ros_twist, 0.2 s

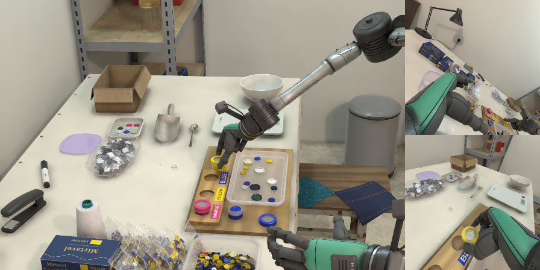R 564 -494 69, 44 6 -90, 10 -99 -2, 23, tips 15 20 124, 15 73 125, 7 44 66, -10 40 59, -21 39 54. L 436 117 274, 22 -96 -18, -97 -23 3, 96, tips 15 12 123, 21 -106 124, 4 -106 125, -13 -107 122, -28 -104 102. Camera 596 999 912, 1 -89 -46, -100 1 -4

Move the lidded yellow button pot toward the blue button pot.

right_twist: {linear: {x: 0.009, y: 0.188, z: 0.001}, angular: {x: -0.01, y: -0.01, z: 0.17}}
right_gripper: {position: 0.008}
right_thumb: {thumb_x: 0.000, thumb_y: 0.000, thumb_z: 0.000}
right_index: {index_x: 0.000, index_y: 0.000, index_z: 0.000}
right_middle: {middle_x: 0.000, middle_y: 0.000, middle_z: -0.009}
right_ring: {ring_x: 0.002, ring_y: 0.004, ring_z: -0.008}
right_little: {little_x: -0.002, little_y: 0.006, little_z: -0.010}
left_twist: {linear: {x: 0.000, y: 0.000, z: 0.000}, angular: {x: 0.00, y: 0.00, z: 0.00}}
left_gripper: {position: 0.096}
left_thumb: {thumb_x: 0.000, thumb_y: 0.000, thumb_z: 0.000}
left_index: {index_x: 0.000, index_y: 0.000, index_z: 0.000}
left_middle: {middle_x: 0.000, middle_y: 0.000, middle_z: 0.000}
left_ring: {ring_x: 0.000, ring_y: 0.000, ring_z: 0.000}
left_little: {little_x: 0.000, little_y: 0.000, little_z: 0.000}
